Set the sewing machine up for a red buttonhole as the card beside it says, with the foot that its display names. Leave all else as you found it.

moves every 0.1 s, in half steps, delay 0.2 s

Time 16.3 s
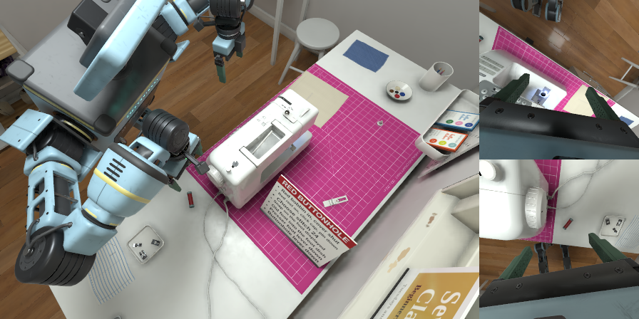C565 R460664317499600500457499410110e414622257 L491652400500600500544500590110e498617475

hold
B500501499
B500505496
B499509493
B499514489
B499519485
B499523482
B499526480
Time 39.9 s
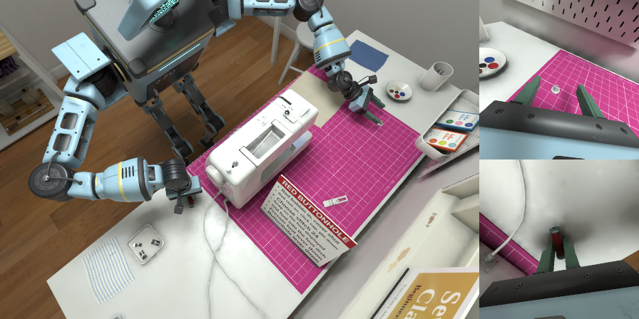C565 R451724315501600495403500475018e374656306 L636711393581542458454500411070e560649476

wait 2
R500480500
R500456503502502499500
R494424512504510492500
R487398523507518482500
R488384534509526478500e446456508
R497376545511532479500
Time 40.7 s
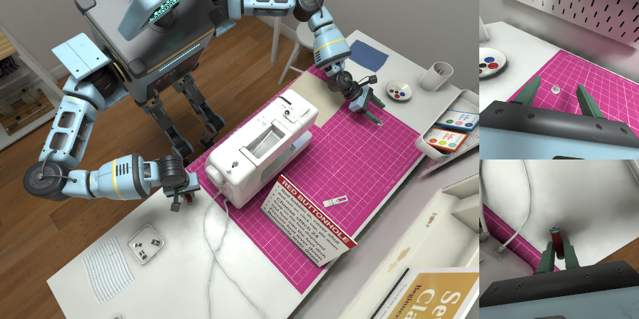C565 R450715316504600496403503478018e372653306 L636712393581542458454500411070e560649476

R513378553514534482500
R528382557513536485500
R545388556511536489500e550454490
R559394558510536490500e570444492
R573402555508538491500
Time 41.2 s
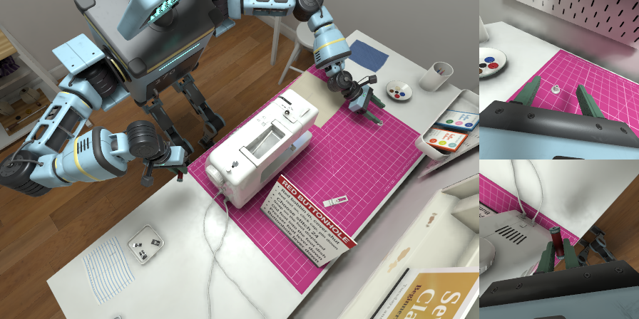C565 R451683328521598501403521508018e366642307 L636711393581542458454500411070e560649476

R584410551508538491500
R595418546508536491500
R605426538507536490500e604444521
R614436531507534487500e600448529
R619446525508532484500e597458534
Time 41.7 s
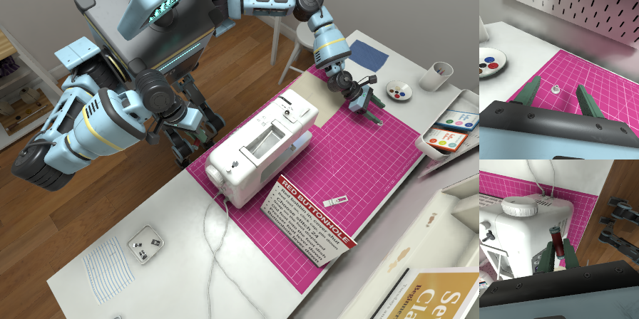C565 R471657342529596500413527542018e390627307 L636711393581542458454500411070e560649476

R627454514508532481500
R631464503508530481500
R635476492509528478500
R631482488509526476500
R603490487507518480500
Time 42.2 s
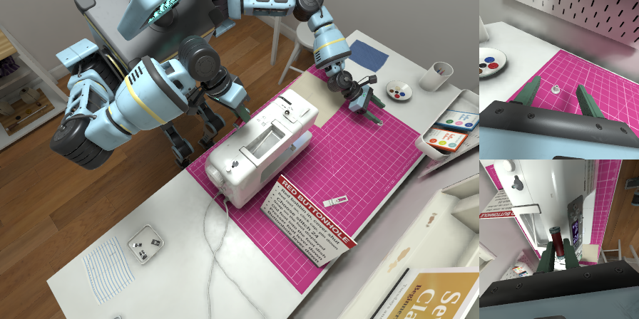C565 R504642348541591497434532568018e416617316 L636711393581542458454500411070e560649476

R569494488503512485500
R533498490
R511500494
hold
hold
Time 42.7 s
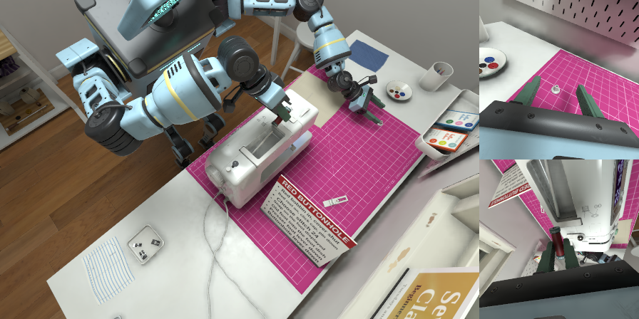C565 R528639346553585495450536579018e430618324 L636711393581542458454500411070e560649476

hold
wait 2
R500506500
R498510501
R500512503
R500510503
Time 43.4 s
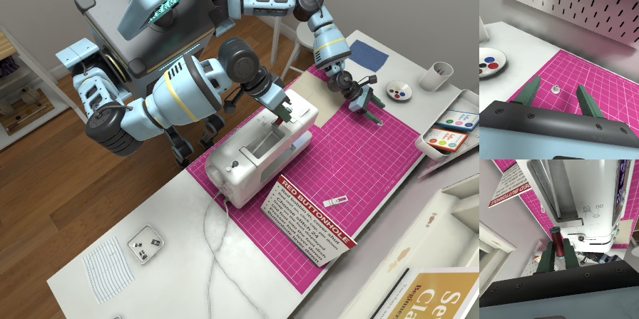C565 R528640346553584495450536579018e430618323 L636711393581542458454500411070e560649476

R500512503
R500512503
R500512503
R498512501
R498512501500498500500
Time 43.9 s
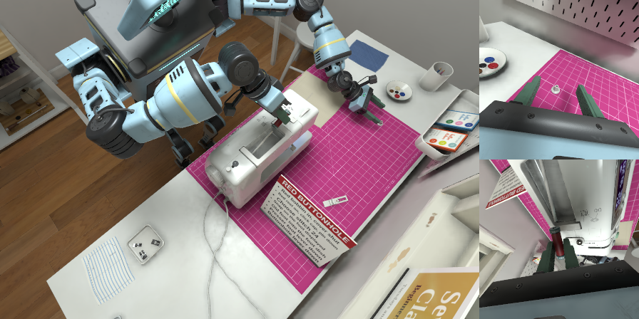C565 R528643347553584494450537579018e429620323 L636711393581542458454500411070e560649476

R499510498
R496506495
R492504493
R492504493
R492504493
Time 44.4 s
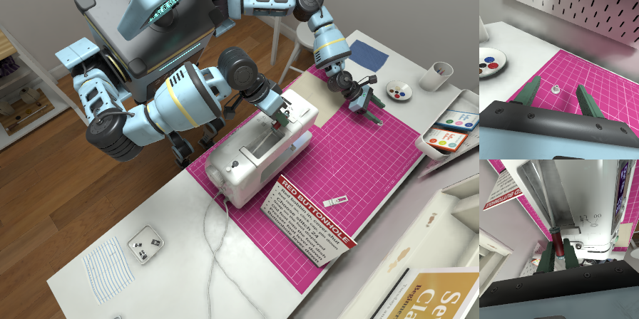C565 R527646346553584495450537578018e429621322 L636711393581542458454500411070e560649476

R494504495
hold
hold
hold
R492506493 L511508494500500500495
R485510487 L521518489
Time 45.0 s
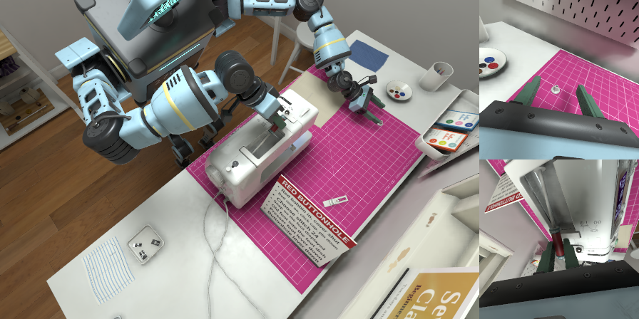C565 R525647345554584495450537578018e427622320 L636711393581542458454500411070e560649476

R480514480 L525526486498500501495
R477516477e472504483 L526530488
R476516475 L518530491500500500495
R476514478 L508526494
R481514485 L502518499500500500495
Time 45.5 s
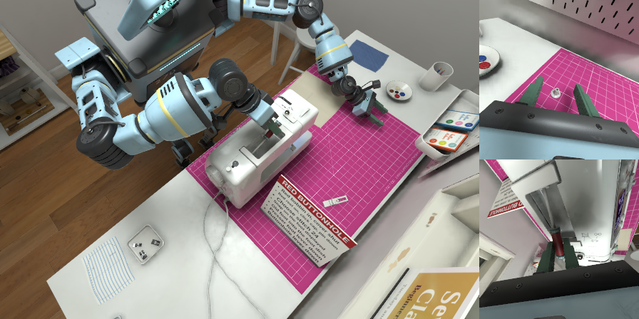C565 R521649341553584495450537578018e422623317 L641717391580542458454499411060e559654469

R489508489500500500510 L502512499
R495504494500500500508 L501506502500500500495
hold
L501498502500500500495
R498496501
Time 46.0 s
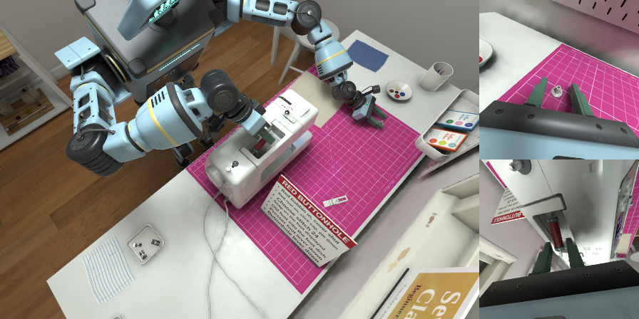C565 R517652337554584495450537578026e417625314 L642721390580542458454500411045e559657466

R488482501 L500500500500500500495
R474466502498500501495
R457456503492492503500 L500500500500500500495
R441458502486482508495
R436474499478474514500 L500500500500500500495
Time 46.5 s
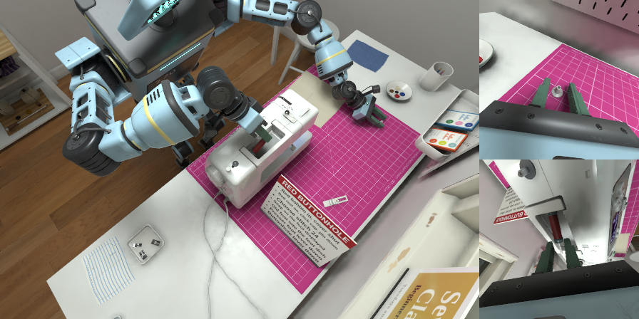C565 R515649337553584495450537578021e416624314 L642721390580542458454500411035e559657467

R436494496473468518495
R439506496472464519500 L500500500500500500495
R442512494472464519497
R444516495470464520500 L500500500500500500495
R445518497470464520497
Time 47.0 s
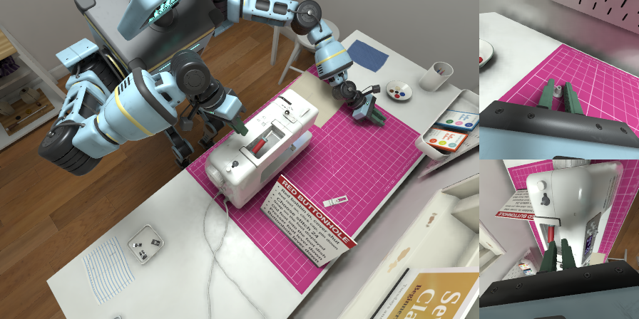C565 R498643337545589489428543554011e406619312 L642721390580542458454500411020e559657467

R446520496471464517500 L500500500500498500495
R448522494471464517500
R448522494471464517500e468494497 L499500498500500500497
R452522496472466519500 L500500500
R453522498472466519500 L500500500500500500497
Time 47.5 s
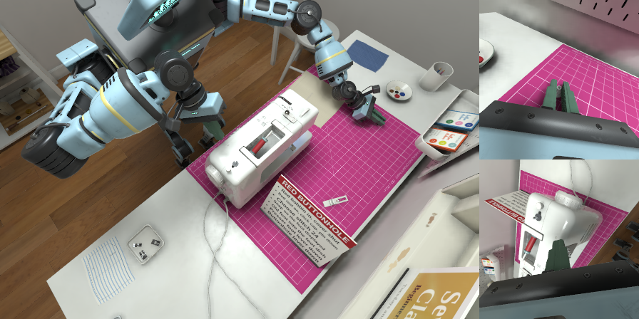C565 R483648335536591477409539513000e399619311 L642721390581542459454499411011e559657466

R454522495471464517500
R454522495471464517500 L500500500
R454520495471464517500
R456518496471464517500
R459516496472468516500
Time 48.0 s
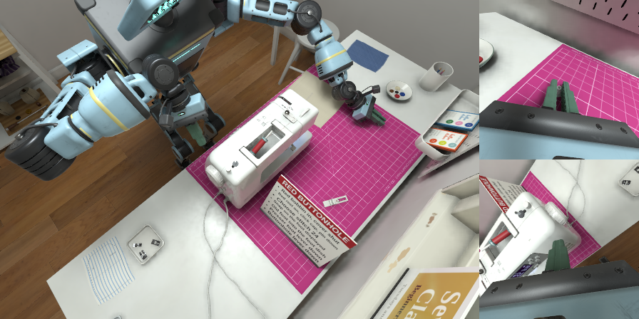C565 R470654334531588463406522473000e391619310 L642721390580542458454500411010e559657466

R468512497478476514500
R479508499484484509500
R490504500494492505500
R497500500
R500500500500500500500
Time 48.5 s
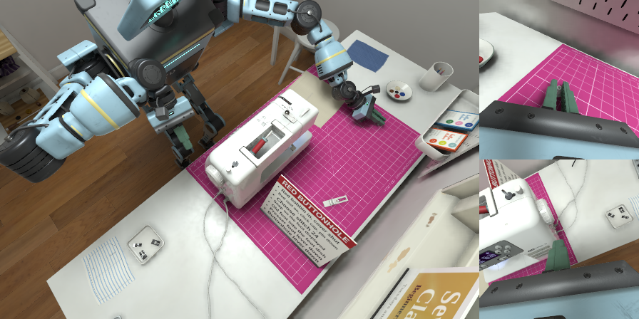C565 R461658333531582452416501446000e385620309 L642721390580542458454499411010e559657466

hold
hold
L500482500
L496462498500500503500
L473442488497496510500
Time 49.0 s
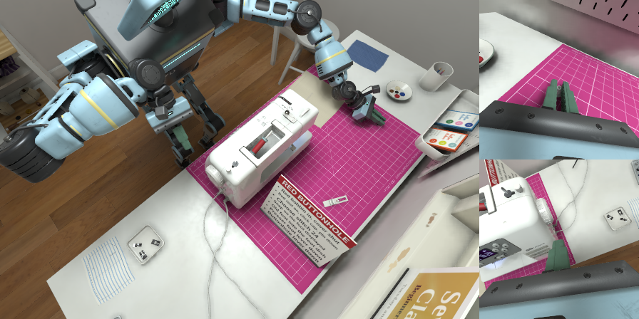C565 R460658333531582452416500445000e384620309 L642721390581542458454500411010e559657466

L447432473495492516500
L426428463491488522500e501444514
L413428458489486526500e500454507
L409428454489486529500e498452497
L409428454489486529500e496450485
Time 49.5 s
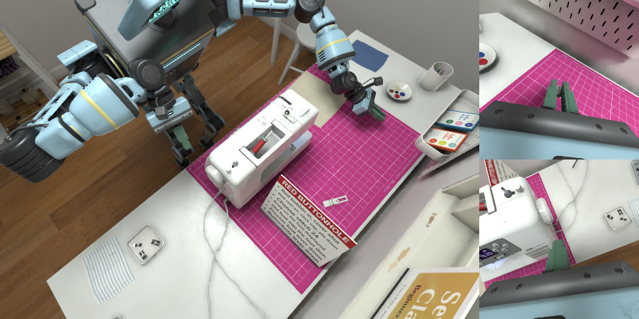C565 R460658333531582452416500446000e384620309 L635708386579547460458493409010e560645470

L410424451489486529500
R500500500 L411428452491486527500
L411428452491486527500
L410424451489486526500
L409426454489486526500e484456462
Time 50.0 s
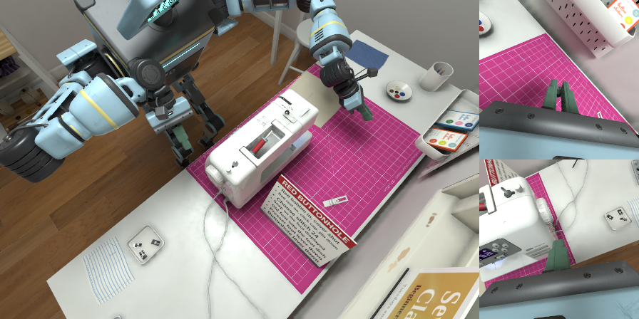C565 R460658333531582452416500446000e384620309 L611688374570562465475475406010e558633467

L409430454489486526500e480454457
L406430453489484526500
L406428453489484526500
L405434454489486526500
L400436455489486526500
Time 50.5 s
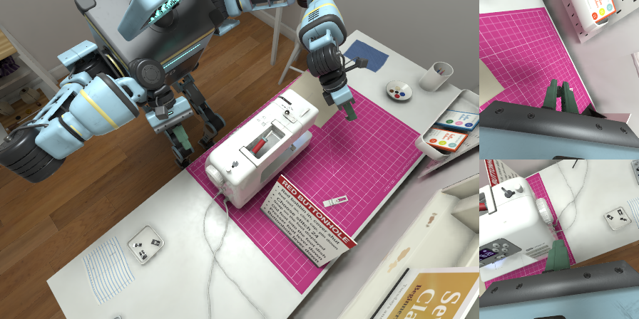C565 R460658333531582452416500446000e385620309 L584666360557575467498461408010e554622456

L399442457491486524500e467464450
L396444456491486524500e462462451
L392448457490486523500
L388452459490486523500
L388458462491484524500
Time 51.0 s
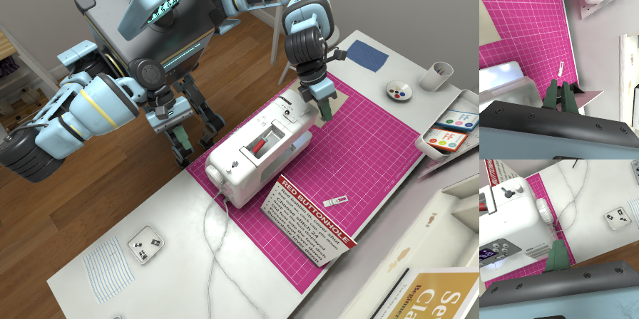C565 R460658333531582452416500446000e385620309 L556649348542584466520455413010e546613443

L392464464493486523500e455476454
L414472473495490516500
L444482483496492511500
L474492492
hold
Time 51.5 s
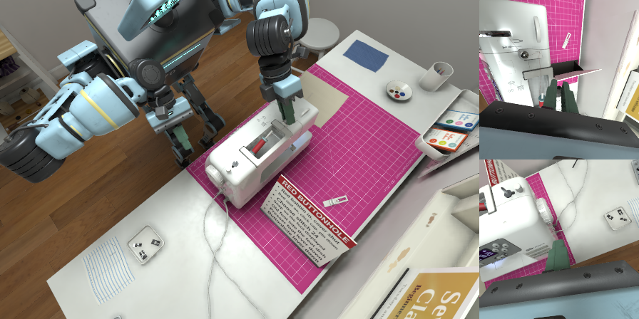C565 R460658333531582452416500446000e385620309 L528638339529589464540455420010e535606431

L500500500
hold
hold
L502510503
L500520507
L501528512
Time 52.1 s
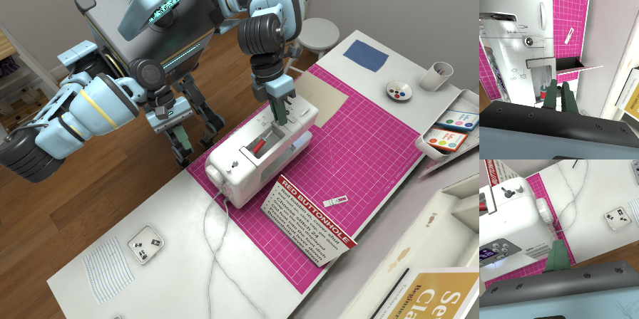C565 R460658333531582452416500446000e385620309 L524637338528589464543455422010e533606429

L503534513502502499500
L501536512
L500532510
L498522504502500499500
L496512498
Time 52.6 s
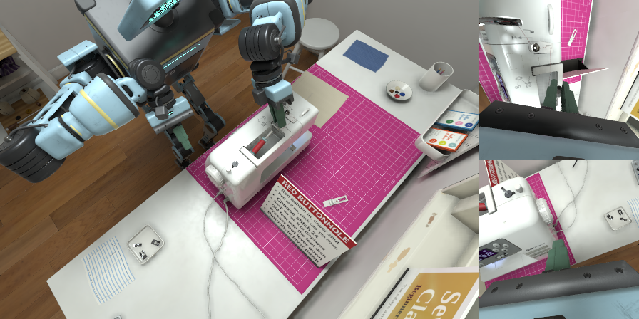C565 R460658333531582452416500446000e384620309 L525645341528589464542455421010e537609432

L495504496
hold
hold
hold
hold
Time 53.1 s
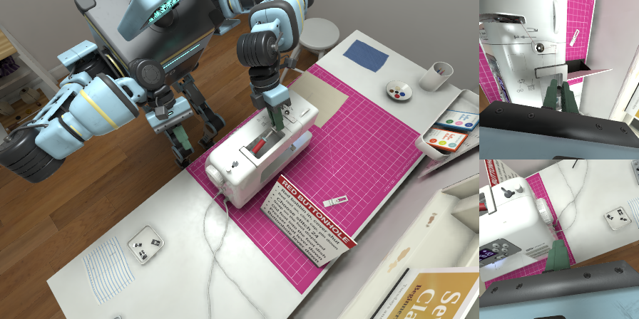C565 R460658333531582452416500446000e384620309 L524648341528589465542455421010e538610431

L498502497
L495504496e496494498
L492504493
L492504493
L492506493
hold
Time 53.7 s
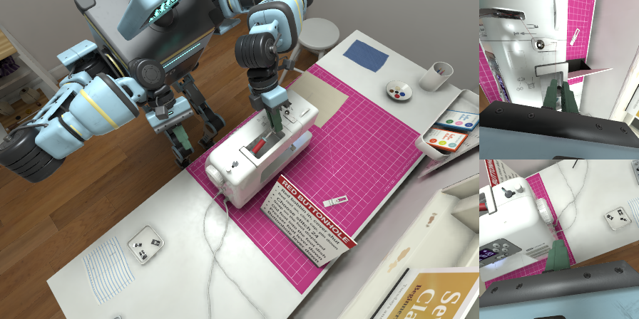C565 R460658333531582452416500446000e385620309 L523649340528589465542456421010e537610431

hold
L499500498
L494504492
L486510485
L482512483
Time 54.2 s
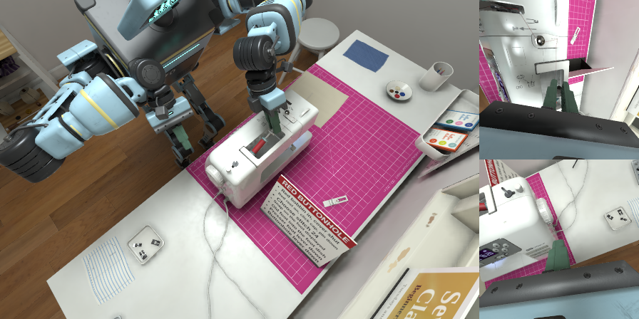C565 R460658333531582452416500446000e385620309 L522649339528589465542455421010e536610429

L482512483
L483512485
L483512485
L481514482
L482512483
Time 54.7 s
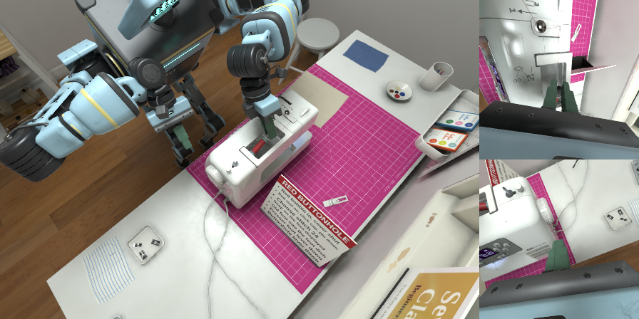C565 R461658334531582452416500445000e385620309 L519651336529589465542455421010e534611426

L482512483
hold
hold
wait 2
L487514487495504506500
L491514492491504512500
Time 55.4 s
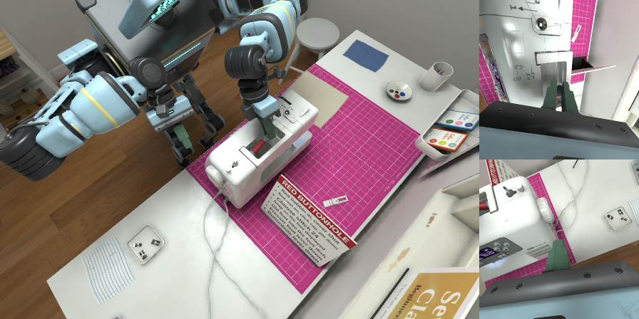C565 R461658334531582452416500445000e385620309 L518651336530589466542455421010e532611424

L498516497487504515500
L503516500482504519500
L503520500480502523500e542526541
L503522500478502524500
L502518499481502522500
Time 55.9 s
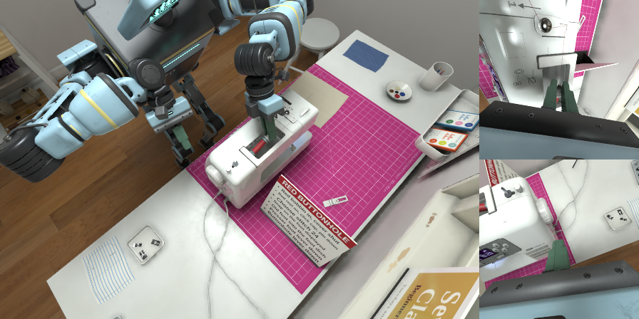C565 R460658333531582452416500446000e384620309 L519654336520588456547452425010e539614429

L502512499487502515500
hold
L502504499498500501510
hold
hold
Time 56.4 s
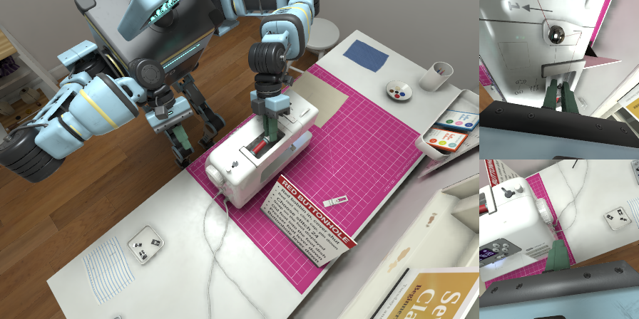C565 R460658333531582452416500446000e384620309 L519657337508584446553450431010e546620437

hold
R500500500
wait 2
R522500516500496500500e524486505 L499484511
R548502534500490500500 L500466523501498502500
R568500549500488500500 L513454530503490508500
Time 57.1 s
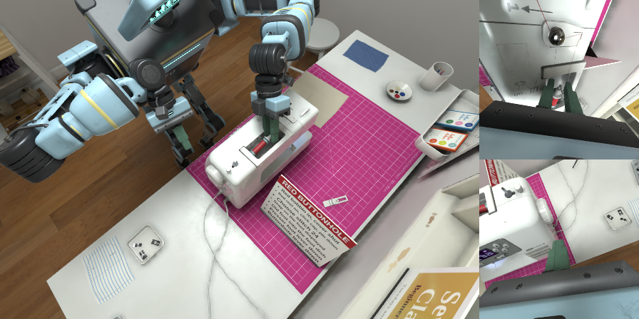C565 R461658333531582452416500445000e385620309 L519657337508584446553451431020e546621437

R578502556500486500500 L530456530505478514495
R583502560500484500500 L547468519509468518500
R581502556500484500500e585486528 L556484508511464521495
R562502541500488500500 L558494503511462524500
R539502525 L554498504511462524497
